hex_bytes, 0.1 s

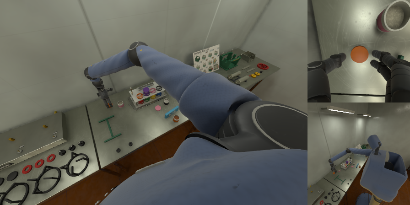R -440 847 652, 0 100 0, 49 0 -87, 69, tips 0 -47 176, 15 45 178, -15 45 178. Base. Head -30 52. Camera 892, 0 79 61, 100 0 0

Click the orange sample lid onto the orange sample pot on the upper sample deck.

7FD8008598008008008CB8008188008007E6800800800800800800800800800
